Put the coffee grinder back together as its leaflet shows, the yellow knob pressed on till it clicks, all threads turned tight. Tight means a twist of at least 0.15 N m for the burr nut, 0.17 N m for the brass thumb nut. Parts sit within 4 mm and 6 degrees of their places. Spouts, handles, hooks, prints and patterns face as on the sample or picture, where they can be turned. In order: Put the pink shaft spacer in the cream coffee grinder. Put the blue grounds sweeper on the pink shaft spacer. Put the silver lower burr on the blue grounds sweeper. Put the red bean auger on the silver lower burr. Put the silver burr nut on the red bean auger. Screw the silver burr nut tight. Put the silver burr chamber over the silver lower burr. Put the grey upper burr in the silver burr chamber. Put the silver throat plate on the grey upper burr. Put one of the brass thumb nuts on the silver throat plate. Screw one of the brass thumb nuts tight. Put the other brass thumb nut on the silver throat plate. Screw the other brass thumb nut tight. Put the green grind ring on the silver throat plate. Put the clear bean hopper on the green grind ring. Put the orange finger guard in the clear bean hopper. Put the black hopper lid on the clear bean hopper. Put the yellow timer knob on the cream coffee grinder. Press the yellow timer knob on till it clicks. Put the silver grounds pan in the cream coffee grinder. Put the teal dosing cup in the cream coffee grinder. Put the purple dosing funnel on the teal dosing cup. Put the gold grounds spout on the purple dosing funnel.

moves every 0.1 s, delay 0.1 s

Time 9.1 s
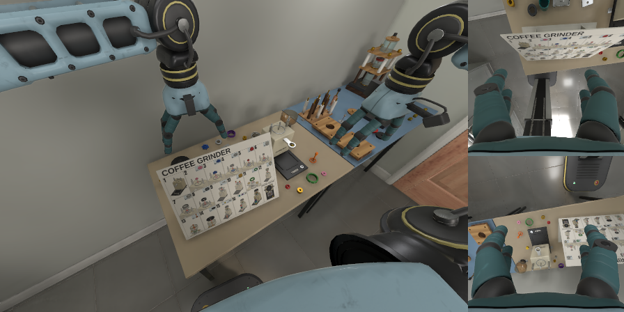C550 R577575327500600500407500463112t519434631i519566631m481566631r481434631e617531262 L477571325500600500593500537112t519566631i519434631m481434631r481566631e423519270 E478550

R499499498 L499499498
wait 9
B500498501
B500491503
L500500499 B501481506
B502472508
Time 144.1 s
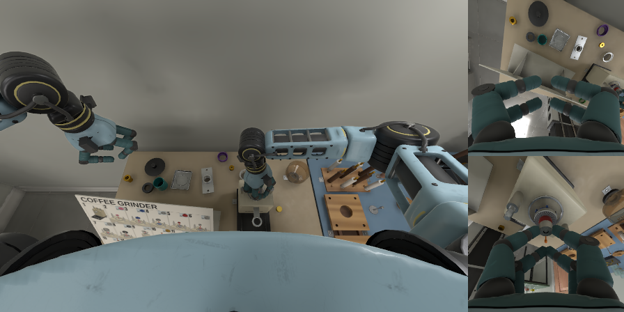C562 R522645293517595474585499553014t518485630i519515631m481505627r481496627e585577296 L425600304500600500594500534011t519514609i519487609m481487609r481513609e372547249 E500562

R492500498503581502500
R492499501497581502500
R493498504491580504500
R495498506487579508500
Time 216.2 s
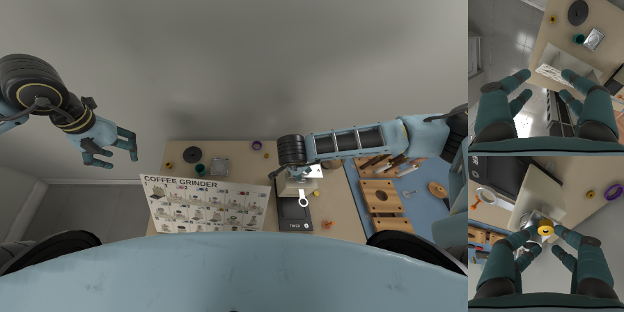C562 R555641316537590524446499584022t518481632i519519632m481516631r481485631e603559291 L425600304500600500594500535045t519530631i519470631m481469631r481530631e373548249 E500562

Rt500509498i500486496m500492497r500509497
Rt500513496i500481493m500487494r500513494
Ri500481492r500512494
Rr500507496
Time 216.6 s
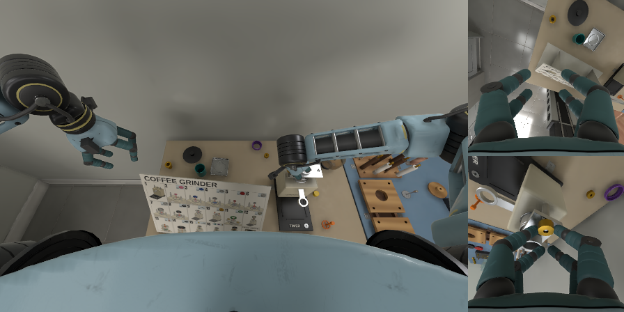C562 R555642316537590524446499584019t518482631i519518631m481508629r481493628e603559291 L425600304500600500594500535045t519530631i519470631m481469631r481530631e373548249 E500562

R501499499500501500500i500481493r500506497
R501499498500504500500
R501499498500510500500
R501500497500526499500
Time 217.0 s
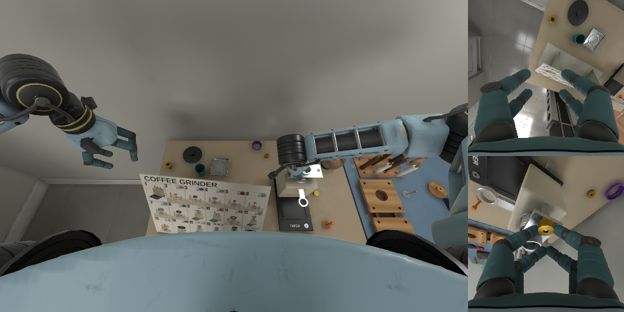C562 R555641315537590523448499585019t518483631i519518631m481507628r481494627e603559291 L425600304500600500594500535045t519530631i519470631m481469631r481530631e373548249 E500562

R502500495500545499500
R501499494500561499500
R500499493500570500500
R500500492501574503500
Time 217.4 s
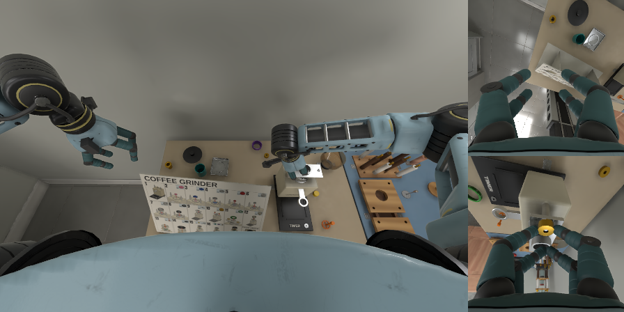C562 R555642314544590504492500600019t518483631i519518631m481507628r481494627e600562293 L425600304500600500594500535045t519530631i519470631m481469631r481530631e373548249 E500562

R499500492503576507500
R499501491508575512500
R498502491513575514500
R496502492516574512500e535498466
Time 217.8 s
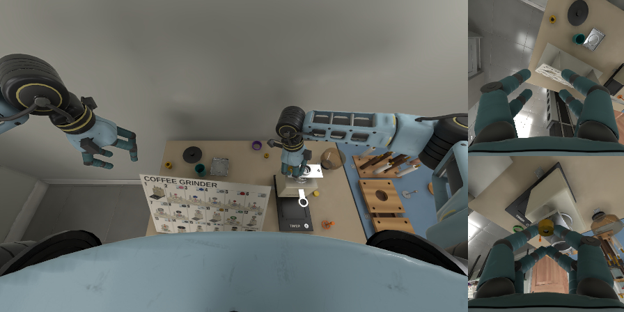C562 R554642311528593477566499576019t518483631i519518632m481507628r481494627e601566290 L425600304500600500594500535045t519530631i519470631m481469631r481530631e373548248 E500562

R494502493517575509500
R492502495517576505500
R491502497516576502500
R490502499513577499500
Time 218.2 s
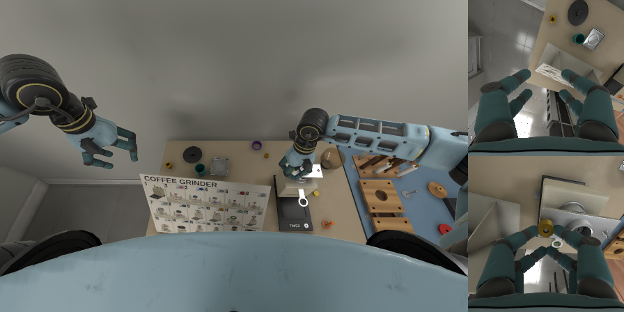C562 R552643309502599484600499505019t518483631i519518632m481507628r481494627e611565280 L425600304500600500594500535045t519530631i519470631m481469631r481530631e373548249 E500562

R490502502510577498500
R491501505506578498500
R493501507503578498500e499506499
R495501509501578499500e499505500
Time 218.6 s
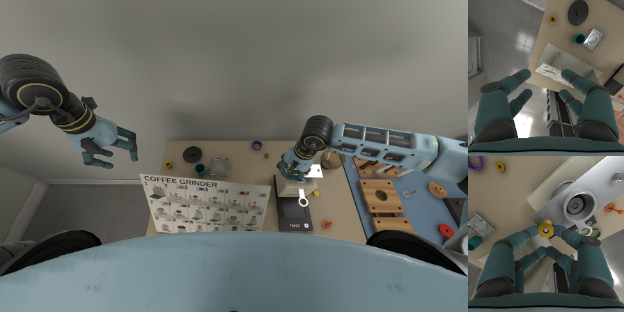C562 R549643311496600495572500431019t518483631i519518632m481507628r481494627e614567275 L425601304500600500594500535045t519530631i519470631m481469631r481530631e373548249 E500562

R497500510500578500500e498504501
R499500510500578500500
R502500511500579500500
R504500510500579500500
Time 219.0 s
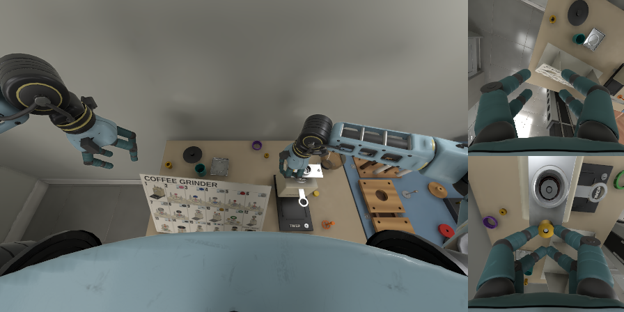C562 R547643314494600500498500400019t518483631i519518632m481507628r481494627e614568275 L425600304500600500594500535045t519530631i519470631m481469631r481530631e373548249 E500562

R507500509500579500500
R509500507502578501500
R510500506504576502500
R510499503505566503500e505501491
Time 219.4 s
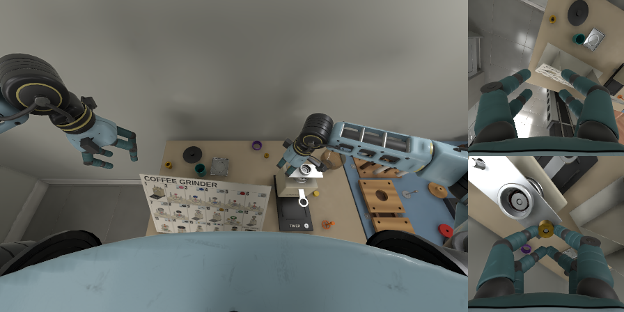C562 R549643317496600505425500434019t518483631i519518632m481507628r481494627e614571274 L425600304500600500594500535045t519530631i519470631m481469631r481530631e373548249 E500562

R509499501506553503500
R506499500505534502500
R504499499503519501500
hold
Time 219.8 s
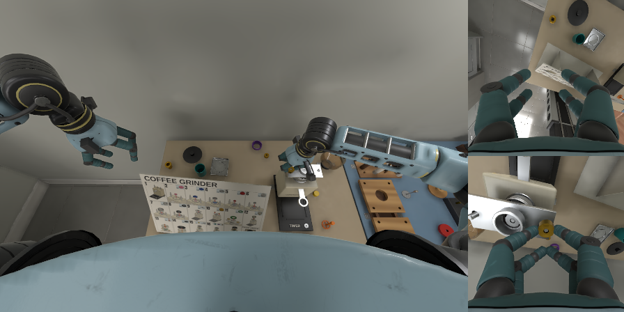C562 R551643318498599512401500483019t518483631i519518632m481507628r481494627e615571271 L425600304500600500594500535045t519530631i519470631m481469631r481530631e373548249 E500562

R501500499
hold
hold
Rt501509497i500485494m500496498r500504498
Rt500503499i500495498m500499499r500502499
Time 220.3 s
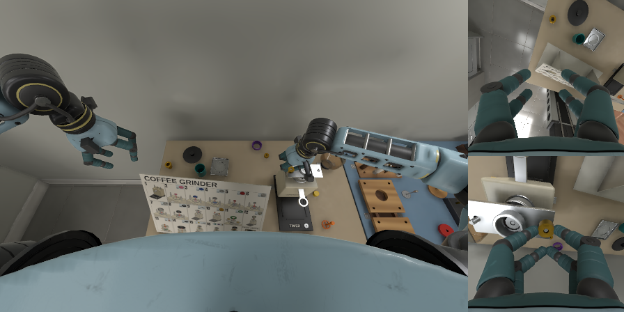C562 R551643318498599513401500488019t518483631i519518632m481507628r481494627e615571271 L425600304500600500594500535045t519530631i519470631m481469631r481530631e373548249 E500562

Rt500499500i500501500m500501500r500499500
Rt500497500i500503500m500503500r500497500
Rt500495500i500505500m500505500r500495500
Rt500495500m500510502r500490502
Rt500498500i500501500m500510503r500489503
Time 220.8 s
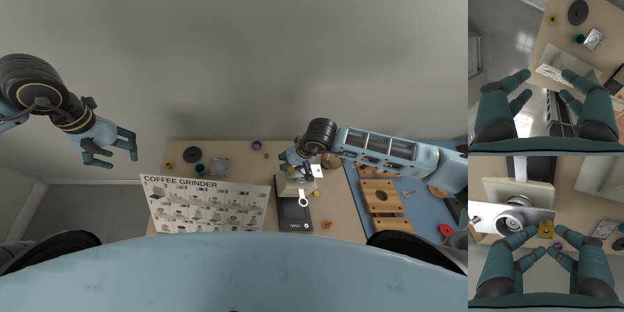C562 R551643318498599513401500487026t518480631i519521632m481510628r481492627e615571271 L425600304500600500594500535045t519530631i519470631m481469631r481530631e373548249 E500562

Ri500499499m500508502r500490503
Rm500505501
R501498499m500503501r500496501
R501497499500497500500t501499500
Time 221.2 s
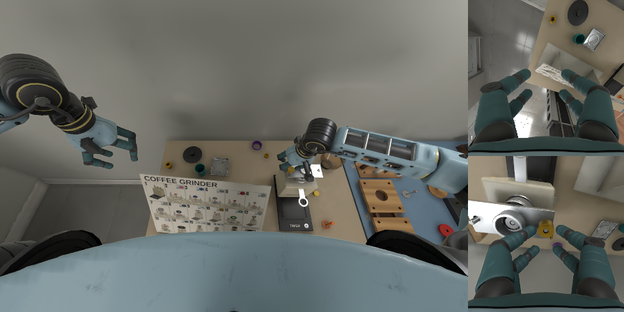C562 R551643318498599513401500487028t518478631i519522631m481520630r481481631e615571271 L425600304500600500594500535045t519530631i519470631m481469631r481530631e373548249 E500562

R499494499499485500500m500502500
R496493498498469500500m500501500
R493494496497451498500
R491497495496437497500
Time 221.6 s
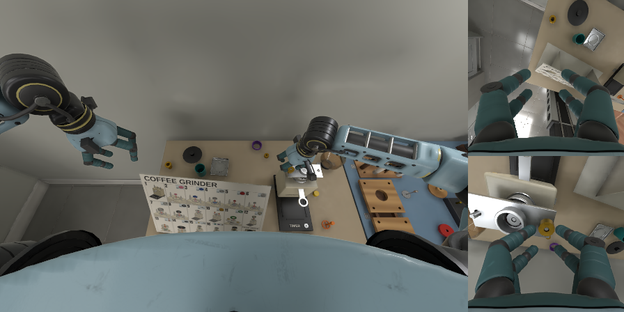C562 R551642318497599512403500475028t519478631i519522631m481522631r481479631e615571271 L425600304500600500594500535045t519530631i519470631m481469631r481530631e373548249 E500562

R491498493496429496500t499500500
R493499491497425497500
R495500490498423498500e498493508
R497500488499422499500
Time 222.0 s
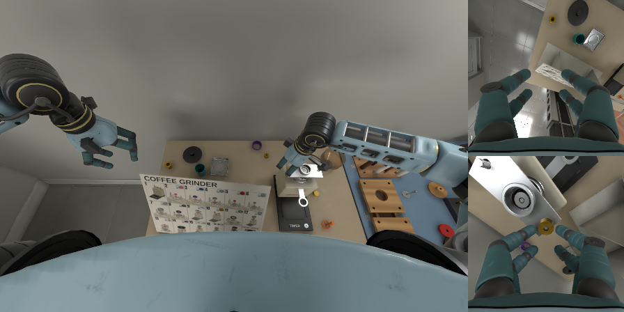C562 R548641316495600504441500419028t518478631i519522631m481522631r481479631e614570274 L425600304500600500594500535045t519530631i519470631m481469631r481530631e373548249 E500562

R499500488500422499500
R501499487500422500500
R504499488500422500500
R506499489500422501500
